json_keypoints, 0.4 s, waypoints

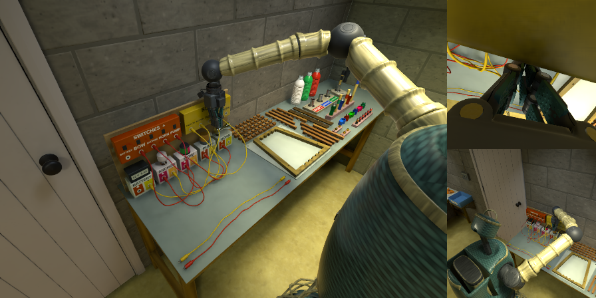R 816 -34 213, -9 -1 -100, 10 -99 0, 5. Camera 99 458 762, 63 -46 -63, -59 -81 1
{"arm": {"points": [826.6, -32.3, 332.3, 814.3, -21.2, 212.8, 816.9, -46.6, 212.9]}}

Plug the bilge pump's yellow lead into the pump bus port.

{"arm": {"points": [824.8, -33.1, 332.7, 812.6, -14.9, 213.1, 816.5, -54.2, 213.2]}}
